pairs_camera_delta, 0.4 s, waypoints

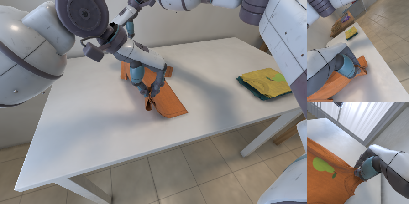R -139 -275 657, 0 70 72, -93 26 -25, 0, tips 23 50 152, 30 71 154, 6 70 154. L -14 -30 417, 0 70 72, -94 25 -25, 0, tips 19 -52 151, 26 -69 154, 6 -65 153. Base. Head -30 46. Camera 1222, 0 -70 -72

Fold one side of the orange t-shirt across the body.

R: position x=+0 y=-3 z=-3 rotation rx=+0.0 ry=+0.0 rz=-0.1 thumb thumb_x=+3 thumb_y=+30 thumb_z=-14 index index_x=-1 index_y=-21 index_z=-9 middle middle_x=+1 middle_y=-10 middle_z=-5 | L: position x=+0 y=-3 z=-3 thumb thumb_x=+6 thumb_y=-28 thumb_z=-13 index index_x=+3 index_y=+23 index_z=-10 middle middle_x=+1 middle_y=+8 middle_z=-4 | base forward=+0 left=+0 turn_left=+0.0
